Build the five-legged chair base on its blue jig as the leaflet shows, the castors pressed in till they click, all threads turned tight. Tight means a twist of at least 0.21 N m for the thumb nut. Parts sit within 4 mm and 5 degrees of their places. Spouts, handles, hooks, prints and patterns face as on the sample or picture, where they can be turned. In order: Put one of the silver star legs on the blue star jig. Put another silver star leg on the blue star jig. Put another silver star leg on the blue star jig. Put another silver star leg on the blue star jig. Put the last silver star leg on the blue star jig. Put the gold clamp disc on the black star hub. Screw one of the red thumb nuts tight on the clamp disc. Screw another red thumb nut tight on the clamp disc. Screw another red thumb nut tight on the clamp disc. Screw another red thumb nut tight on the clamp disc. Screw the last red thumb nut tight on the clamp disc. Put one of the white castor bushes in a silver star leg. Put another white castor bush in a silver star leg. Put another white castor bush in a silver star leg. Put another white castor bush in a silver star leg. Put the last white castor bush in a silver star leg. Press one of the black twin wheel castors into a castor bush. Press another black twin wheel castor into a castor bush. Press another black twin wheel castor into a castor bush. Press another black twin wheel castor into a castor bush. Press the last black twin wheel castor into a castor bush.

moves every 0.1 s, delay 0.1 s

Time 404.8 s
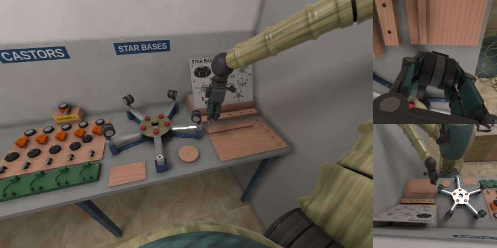C541 R532606391495600503500503400044e614484326 E476542

R483497477500482500500
R481497478500481500500
R481497480500481500500e500504505
R480497480500481499500e499504507
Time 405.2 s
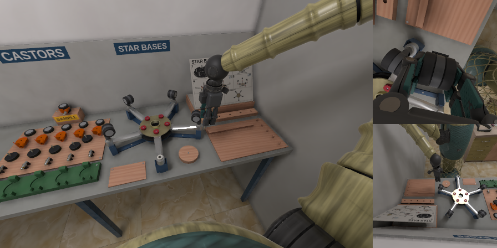C541 R524605380495600502533503405044e615485326 E476542

R480497480500481499500e496503507
R479497480500481500500
R479496481500481500500
R479496482500481500500
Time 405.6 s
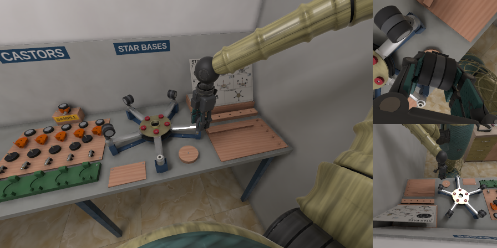C541 R516604373496600501556503417044e613485328 E476542

R478497482500481500500
R477498483500481500500
R477497483500481500500
R477497483500481500500
